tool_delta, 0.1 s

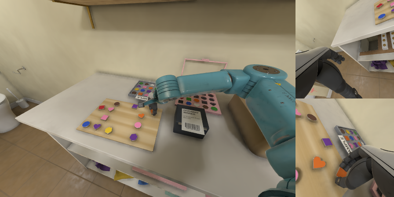R 27 357 359, 0 100 1, -18 -1 98, 26, tips 15 26 124, 23 67 125, 7 67 125. L -446 297 21, 0 100 0, 41 0 -91, 96, tips 15 12 123, 21 -106 124, 4 -106 125. Base. Head -24 38. Camera 381, 0 62 79, 100 0 0

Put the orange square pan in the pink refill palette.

R500500498500500500485t500505499i500498499m500498500 B500500500 E501500
